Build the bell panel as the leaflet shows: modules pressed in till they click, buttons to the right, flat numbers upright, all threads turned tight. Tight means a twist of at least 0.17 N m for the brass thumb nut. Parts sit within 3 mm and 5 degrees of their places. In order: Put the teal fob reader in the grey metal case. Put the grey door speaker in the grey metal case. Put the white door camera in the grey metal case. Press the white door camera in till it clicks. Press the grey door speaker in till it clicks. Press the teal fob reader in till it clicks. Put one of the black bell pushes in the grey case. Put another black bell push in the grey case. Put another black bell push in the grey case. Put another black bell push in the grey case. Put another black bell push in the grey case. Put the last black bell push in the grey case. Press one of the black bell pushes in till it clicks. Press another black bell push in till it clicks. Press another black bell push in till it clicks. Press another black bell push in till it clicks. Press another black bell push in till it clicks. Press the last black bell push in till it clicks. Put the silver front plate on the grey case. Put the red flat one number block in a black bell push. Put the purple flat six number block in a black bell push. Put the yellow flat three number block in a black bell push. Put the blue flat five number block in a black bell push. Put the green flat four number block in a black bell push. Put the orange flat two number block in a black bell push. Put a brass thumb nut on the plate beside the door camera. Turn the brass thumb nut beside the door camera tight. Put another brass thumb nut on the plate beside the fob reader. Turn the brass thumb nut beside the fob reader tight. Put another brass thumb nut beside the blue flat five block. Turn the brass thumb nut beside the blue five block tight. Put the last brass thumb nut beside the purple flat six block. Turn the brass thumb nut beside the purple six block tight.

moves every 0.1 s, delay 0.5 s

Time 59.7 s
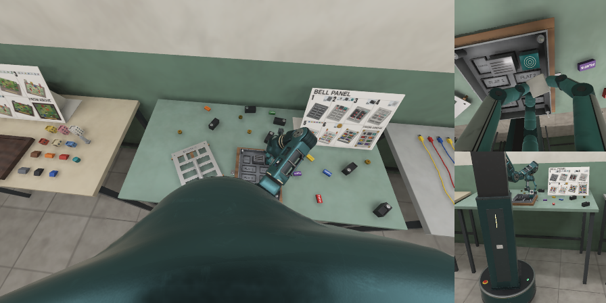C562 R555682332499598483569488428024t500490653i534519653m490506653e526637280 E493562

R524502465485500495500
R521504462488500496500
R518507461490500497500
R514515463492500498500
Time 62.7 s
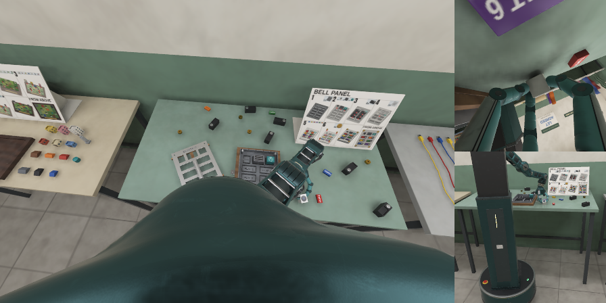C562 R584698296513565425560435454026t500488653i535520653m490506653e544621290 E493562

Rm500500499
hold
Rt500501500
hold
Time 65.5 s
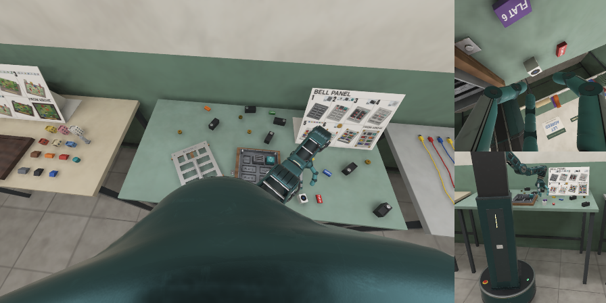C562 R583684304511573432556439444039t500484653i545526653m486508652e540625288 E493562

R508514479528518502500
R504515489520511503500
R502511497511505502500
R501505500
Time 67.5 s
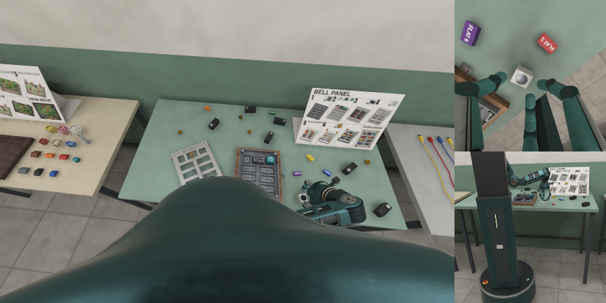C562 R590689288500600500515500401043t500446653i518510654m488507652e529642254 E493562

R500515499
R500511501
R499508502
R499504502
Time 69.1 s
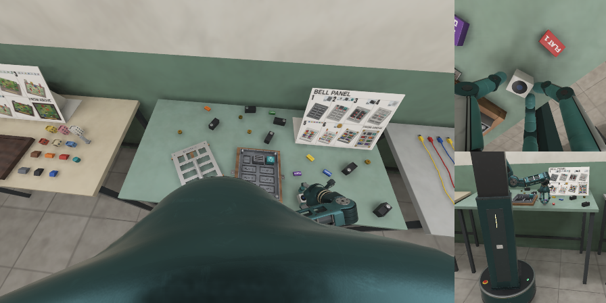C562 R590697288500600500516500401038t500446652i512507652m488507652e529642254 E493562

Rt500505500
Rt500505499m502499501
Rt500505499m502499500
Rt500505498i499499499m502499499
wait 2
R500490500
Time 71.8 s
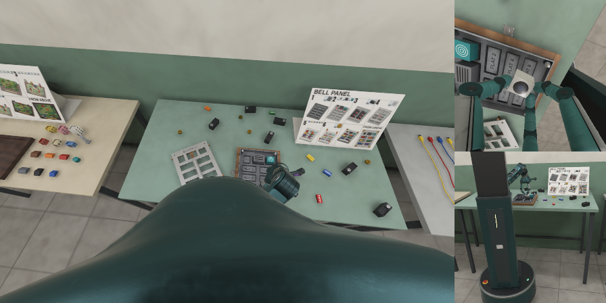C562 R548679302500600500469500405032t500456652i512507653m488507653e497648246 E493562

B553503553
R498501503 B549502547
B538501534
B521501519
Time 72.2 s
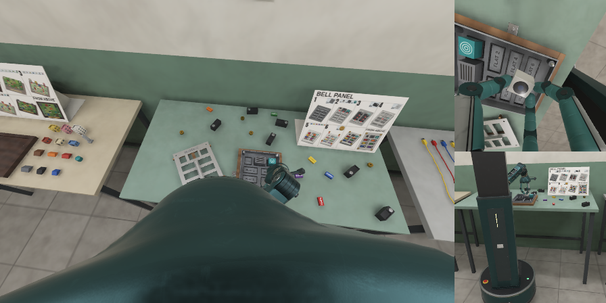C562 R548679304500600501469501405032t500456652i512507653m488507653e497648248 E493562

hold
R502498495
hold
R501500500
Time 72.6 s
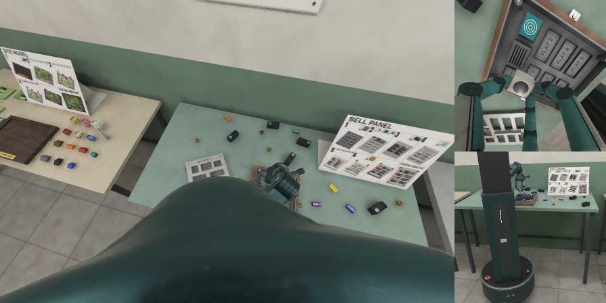C563 R548680301500600500469500405032t500456652i512507653m488507653e497648243 E493562

hold
hold
hold
hold
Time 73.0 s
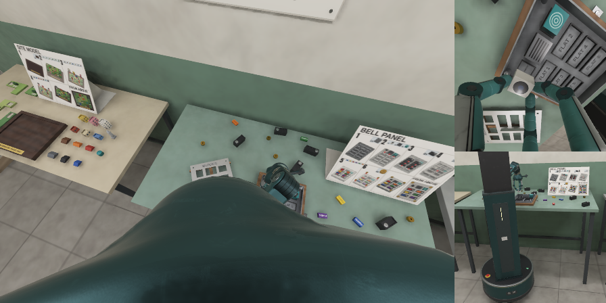C562 R548679302500600500469500405032t500456652i512507653m488507653e497648246 E493562

R500502500
R500506502
R499508503
R500507502
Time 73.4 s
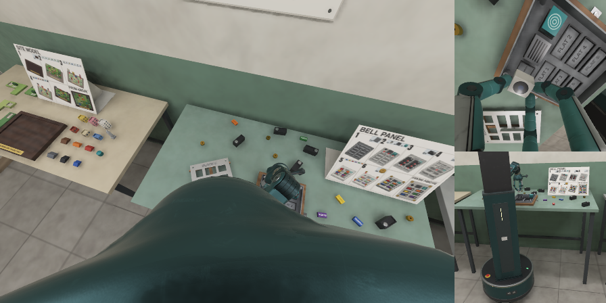C562 R548679302500600500469500405032t500456652i512507653m488507653e497648245 E493562

R500504500
hold
hold
hold
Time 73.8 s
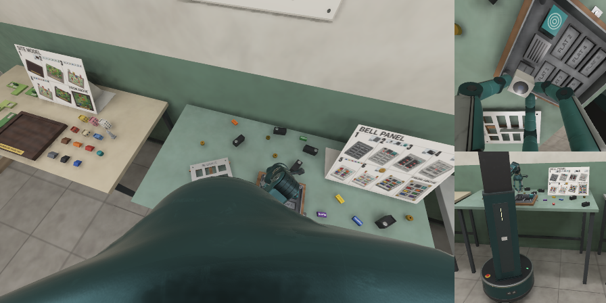C562 R548680303500600500469500405032t500456652i512507653m488507653e497648246 E493562

hold
hold
R500500500
hold
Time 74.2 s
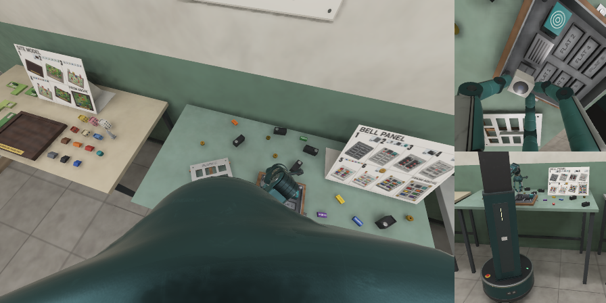C562 R548682303500600500469500405032t500456652i512507653m488507653e497648245 E493562

hold
R501506499497500501500
R501513499496500502500
R501518499497500502500
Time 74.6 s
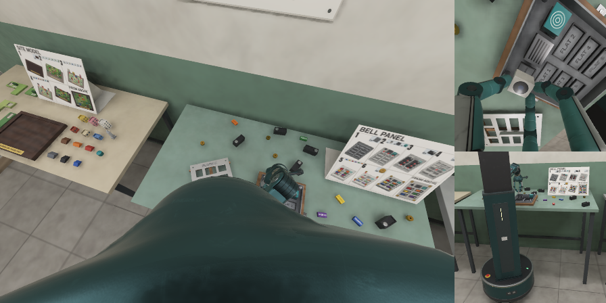C562 R548682303500600500469500405032t500456652i512507653m488507653e497648245 E493562

R500519499
R500516499
R500511500
R500507500
R500506500
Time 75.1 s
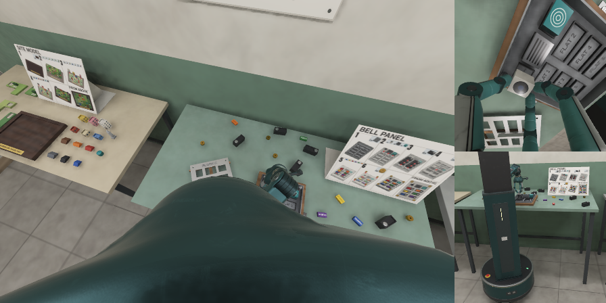C562 R548686303498600497469496405032t500456652i512507653m488507653e497648246 E493562

hold
R500501500
hold
hold
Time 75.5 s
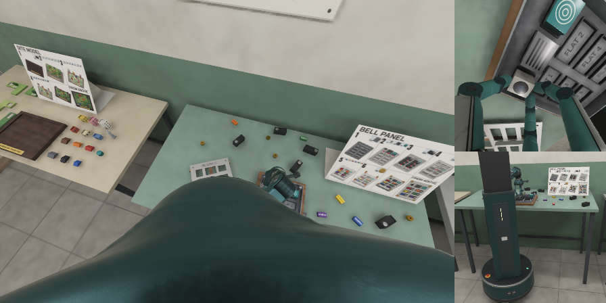C562 R548692302498600496469496405032t500456652i512507653m488507653e497648245 E493562

hold
Rt500487500i503501499m497502498
Rt500480499i504502499m495503498
Rt500479499
Rt500498500i501500500m499501500
Rt500508501i499499501m501499501
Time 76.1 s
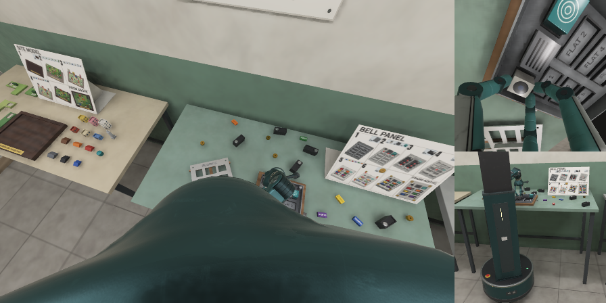C562 R548693302498600496469496405032t500456652i512507653m488507653e496648245 E493562

Rt500516501m502499501
Rt500507501m502499501
Rt500499500
hold
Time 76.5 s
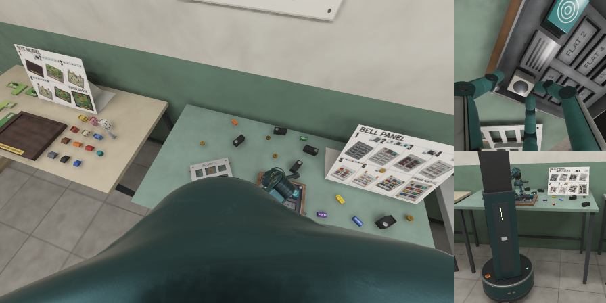C562 R548693302498600496469496405048t500440651i515509652m484509651e496648245 E493562

hold
hold
R500499500t500499500
R500496500
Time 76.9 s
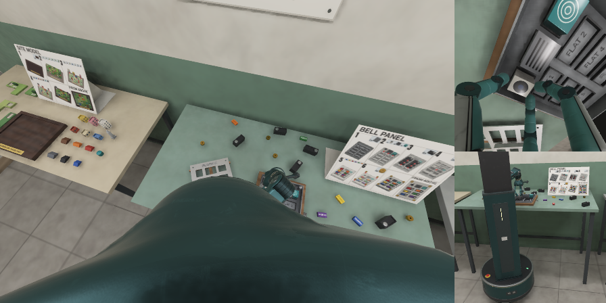C562 R548693302498600497469496405038t500451653i514508653m485509652e496648244 E493562

R500491499
R500487499
R500485500
R500485501
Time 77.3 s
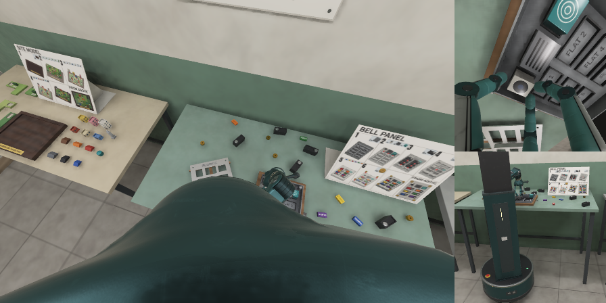C562 R548693302498600497469496405041t500447652i514508653m486508653e496648245 E493562

R500490500
hold
hold
hold
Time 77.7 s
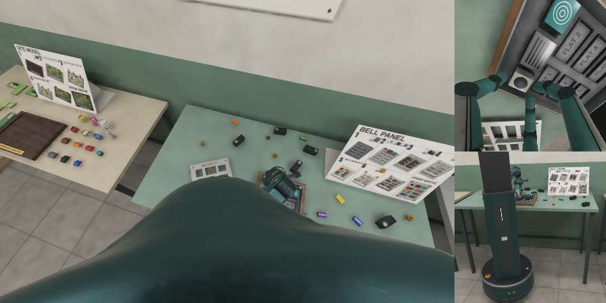C562 R548689302498600497469496405041t500446652i514508653m486508653e496648245 E493562

Rt500522500i491495498m508495498
Rt500513505
Rt500513504m507496499
Rt500515502
Rt500521499
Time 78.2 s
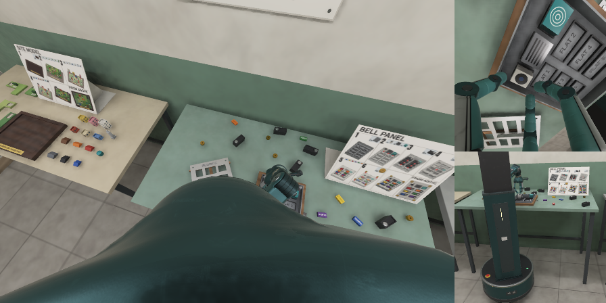C562 R548686302498600497469496405041t500446652i514508653m486508653e497648246 E493562

Rt500522496
Rt500519495
hold
hold
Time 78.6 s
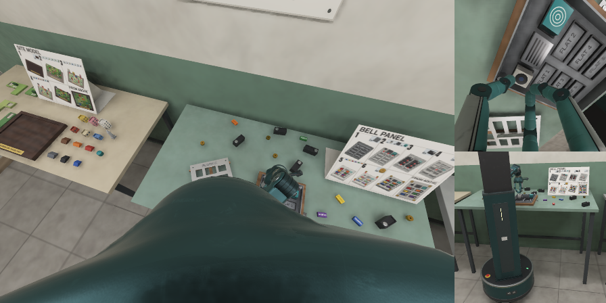C562 R548686302498600496469496405019t500463657i507504652m493504652e497648246 E493562

Rt500503499
hold
hold
R501499506
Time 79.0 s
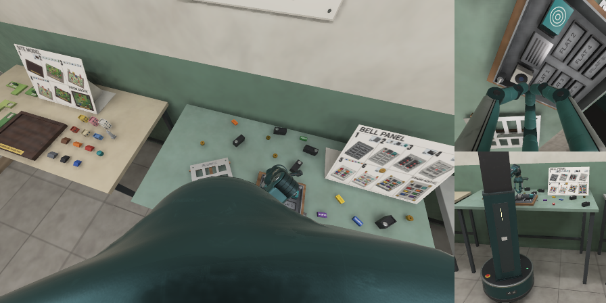C562 R548686302498600497469496405001t500490652i507504652m493504652e497648246 E493562

R503500511502500499500
R504503512503500498500
R502507508503500498500
R501511504
R500513501
R500515500
R500515500
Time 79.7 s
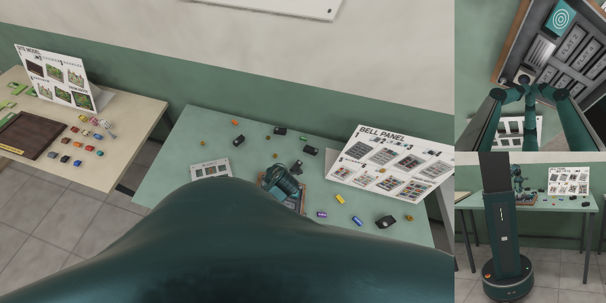C562 R549686304498600497469497405000t500491652i507504652m493504652e499648247 E493562

R500516499t500503499m502499499
R500518500t500504499i497498499m503498499
R500519500t500505499i495497499m504497499
R500517500t500505499i494497499m506497499
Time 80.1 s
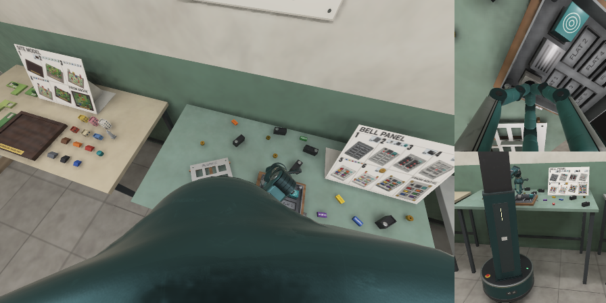C562 R550690307500600500469500405000t500491652i507504652m493504652e498648246 E493562

R500509499t500506499i493496499m507496499
R500499499i492495498m508496498
R501492499
R504486498t500501498i499499498m501499498
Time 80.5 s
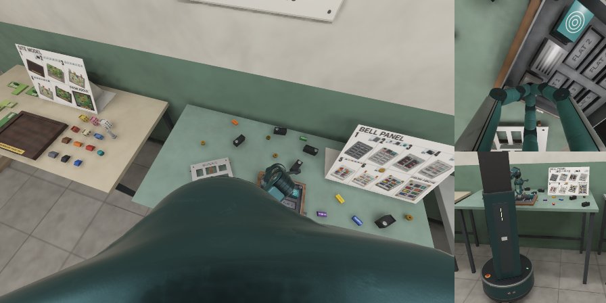C562 R551691308501600502469502405000t500493651i507504651m493504651e499648247 E493562

R514488494t500501498
R524494491
R532499490
R533501491
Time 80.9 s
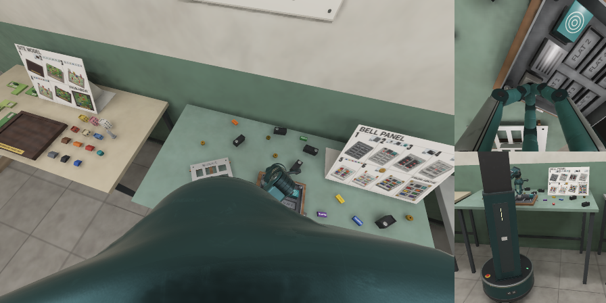C562 R550690307500600501469501405000t500493653i506504653m493504653e498648246 E493562

R522508494
R507514498
R500516499
R498515499
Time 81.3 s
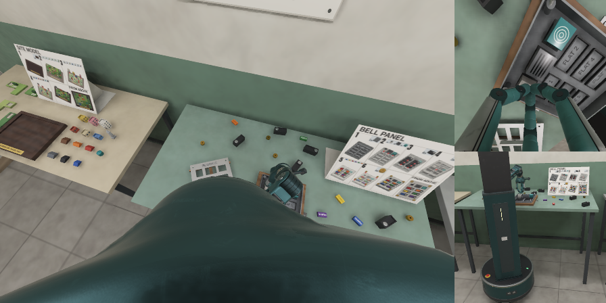C562 R555687305500600500469500405000t500492652i507504652m493504652e501648249 E493562

R499516499t500502499
R499519499t500504499i496498499m504498499
R499519500t500505499i495497498m506497498
R499517500t500507499i493496498m507496498
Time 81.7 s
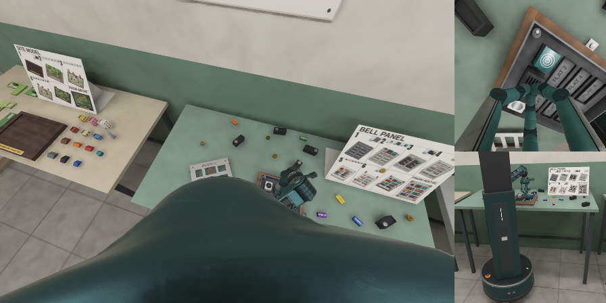C562 R564690302500600500469500405000t500492652i507504652m493504652e504648251 E493562

R499509499t500507498i492495497m508495497
R499500499t500507498i491495497m509495497
R500492498t500507497i494496497m505497498
R503486497t500504497i497498498m503499498
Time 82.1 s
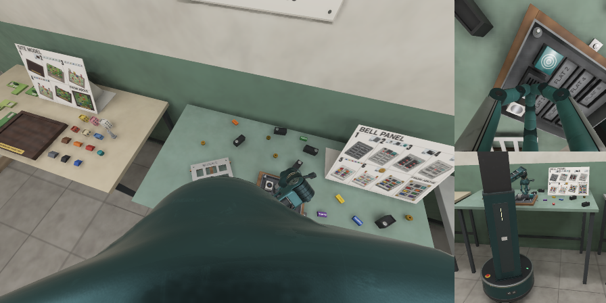C562 R566691304501600502469502405000t500492652i507504651m493504651e506648252 E493562

R514487494t500502498i498499498m502499498
R524494492t500501498i498499498m502499498
R532499491
R533502491t500502499i498499499m502499499
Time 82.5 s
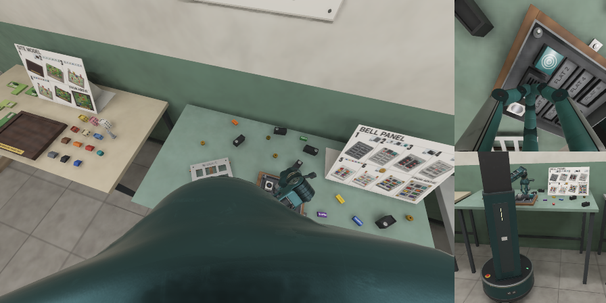C562 R564691302501600501469501405000t500493653i507504653m493504653e505648251 E493562

R522508494
R507513497
R499515499t500502499
R498515500
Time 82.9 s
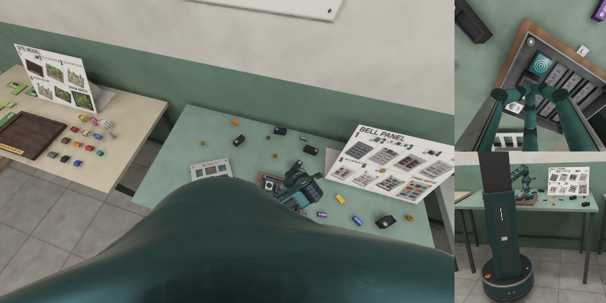C562 R570687301500600500469500405000t500492652i507504652m493504652e509648253 E493562

R499516500
R499519500t500504498i496498497m504498497
R499519501t500505498i494497497m506497497
R499517501t500506498i493496497m507496497
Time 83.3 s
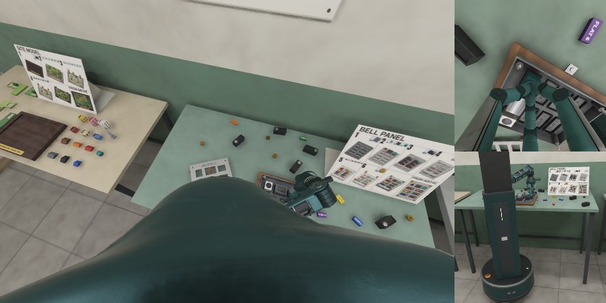C562 R578690297500600500469500405000t500492652i507504652m493504652e514646254 E493562

R499508500t500506499i492495498m508495498
R499498499i491495497m509495498
R499487499
R499479500t500501499i499499499m501499499
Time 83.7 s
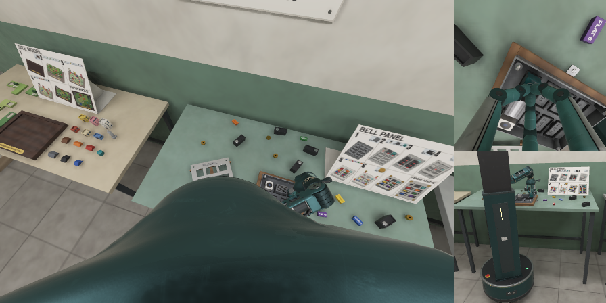C562 R580691299502600501469502405000t500492652i507504651m493504651e516647255 E493562

R498482500
hold
hold
hold
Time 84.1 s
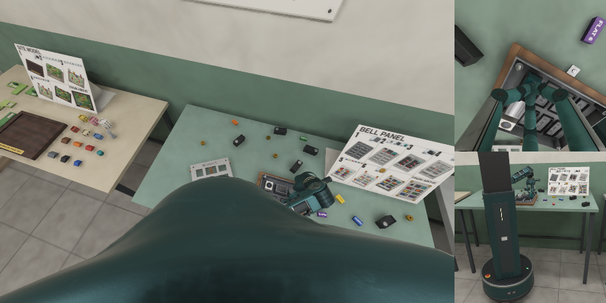C562 R579691298500600500469500405000t500493653i507504653m493504653e515647254 E493562

hold
R501500500
R500499501t500497500i502501500m498501500
R502499509t500492500i507504500m493504500
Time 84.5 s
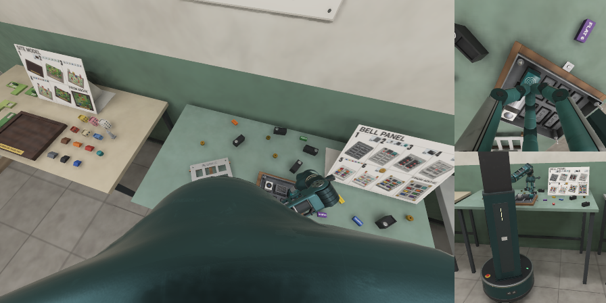C562 R578685298500600500469500405000t500492653i507504653m493504653e516646255 E493562

R505498521500499500500t500487500i511507500m489507500
R510497537500498500500t500484500i515508500m485508500
R514496550500497500500t500483500i516509500m484509500
R515496557500496500500t500488500
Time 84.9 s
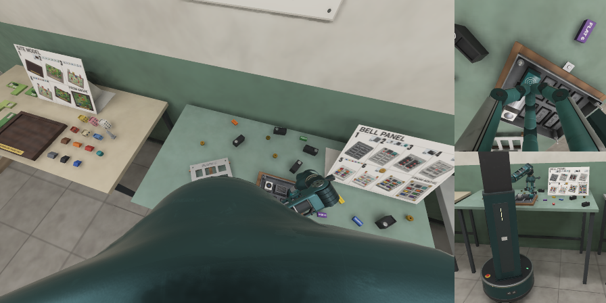C562 R578685298500600500469500405000t500492653i507504653m493504653e515646254 E493562

R515498558500496500500
R513503552501496500500
R511510543501497499500
R506515526501498499500
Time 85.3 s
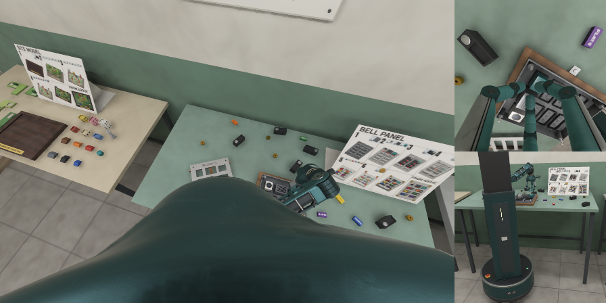C562 R581684306500600500470500405024t500479653i517510652m483510652e520645259 E493562

R503516511
R501511502
hold
hold
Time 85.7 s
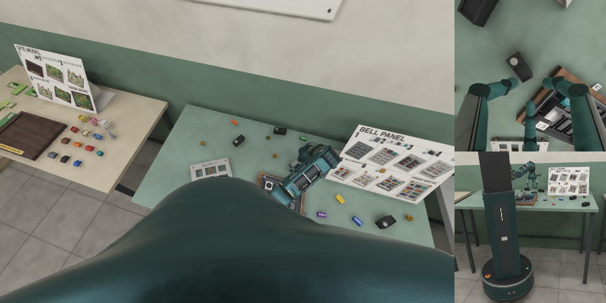C562 R587684329499600499476499403049t500467653i528516652m472516653e531637272 E493562

hold
hold
Rt500510500i508505500m508495500
hold
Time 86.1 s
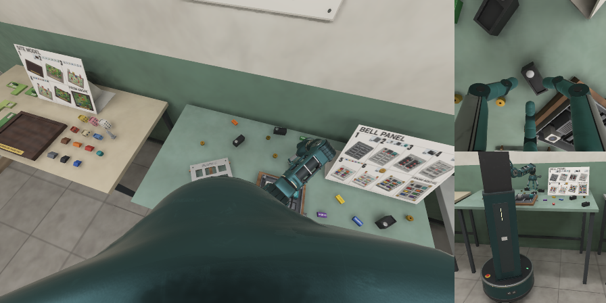C562 R588689336500600499477499403050t500467653i529517652m471517653e534635277 E493562

hold
R500500499500499500500
hold
hold
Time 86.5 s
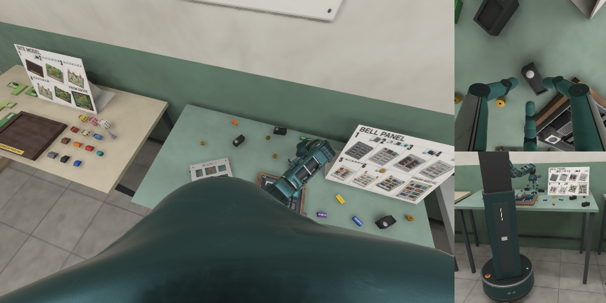C562 R588689336500600500477500403050t500467653i529517652m472516653e534635276 E493562

hold
hold
hold
R497506501
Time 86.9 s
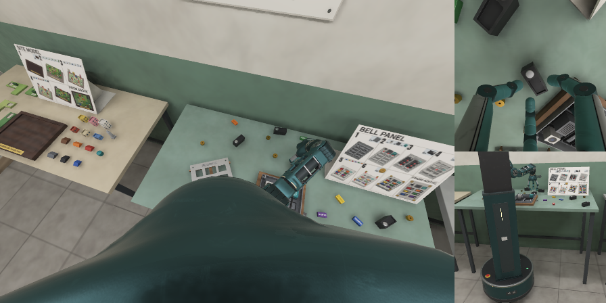C562 R589689336500600500478500402043t500477653i537521653m479512653e534635276 E493562

R496512502500501500500
R496515501
R498514500
R500512499
R502508499
R502504499
hold
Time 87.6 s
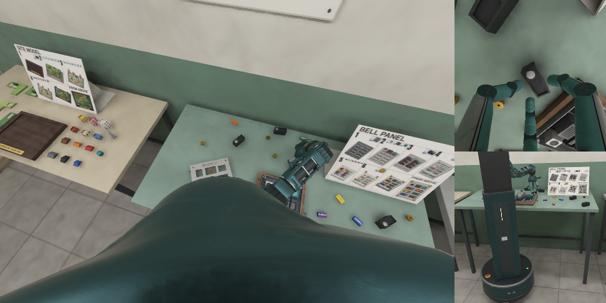C562 R588693336500600500477500403043t500477653i537521653m479512652e533635276 E493562

hold
hold
hold
Ri490494500
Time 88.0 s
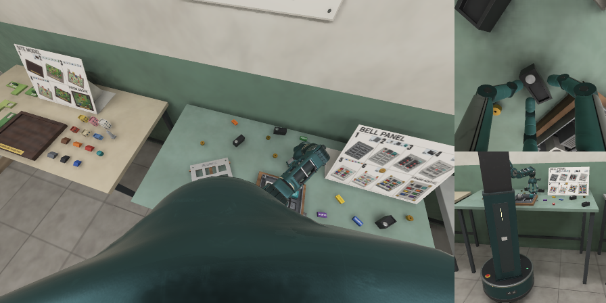C562 R588697336500600500477500403043t500477653i537521653m479512652e533635276 E493562

hold
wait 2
Ri497498500
Ri495497499
Rt500499500i494497499m501499500
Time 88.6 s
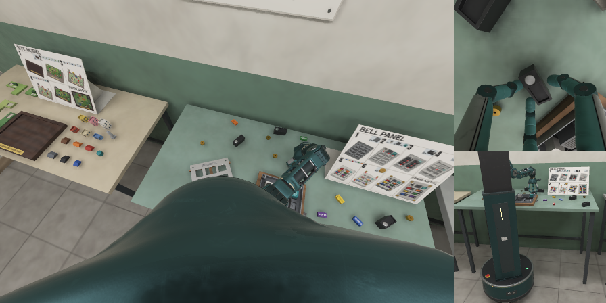C562 R588697336500600500477500403042t500477653i535520653m479512652e533635276 E493562

Rt500499499i493496498
Ri493496497
Rt500501499m502499499
Rt500502500i493496497
Rt500503500m503498499
R500498500
R500488500
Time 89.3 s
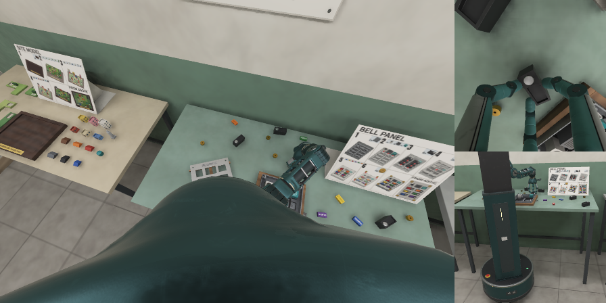C562 R588697336500600500477500403037t500476652i527516653m479512653e533635276 E493562

R500476500500498501500
R500464498500491500500
R498459495500481499500
R493467489499467497500
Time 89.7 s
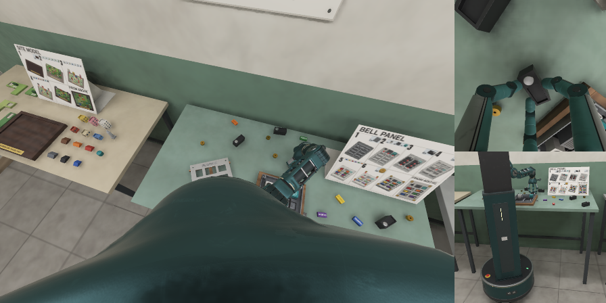C562 R588697336500600500477500403036t500476652i527516652m480512653e533635276 E493562

R489480484499455496500
R486492480498449493500
R486498479498449490500
R490504481498451486500
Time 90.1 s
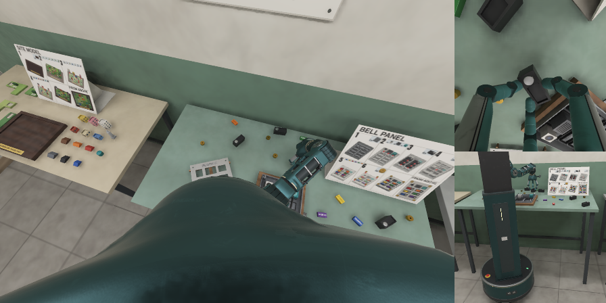C562 R588686335500600500486500401035t500477652i527516652m480512653e534635276 E493562

R497507485499454482500
R503507490499456478500
R508505494499458476500
R512502497498459474500
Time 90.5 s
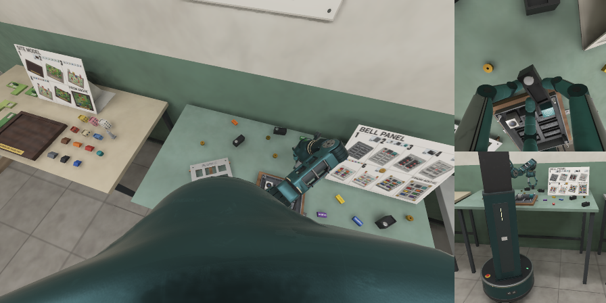C562 R583679328509600501547497412035t500477652i527516652m480512653e535635274 E493562

R513499498497460474500
R511497498494460475500
R508497496491460476500
R504497494488459478500
